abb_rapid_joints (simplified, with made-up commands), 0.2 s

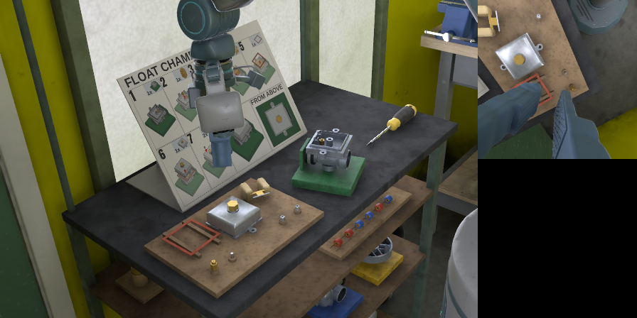R joints -2 31 100 9 54 -40, 564 46 200, -9 12 -99, -59 80 15, 20. Torso joints 262. Base. Camera 19 759 745, 50 -69 -52, -83 -55 -7
MoveAbsJ [-1.7,31.4,99.9,8.7,53.7,-40.2], v10, fine, tool0;
g_MoveTo 19.9;
Set_torso [262.5];
Set_base [0.0,0.0,0.0];

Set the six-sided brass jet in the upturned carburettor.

MoveAbsJ [-5.6,36.4,100.1,11.5,51.2,-46.6], v400, fine, tool0;
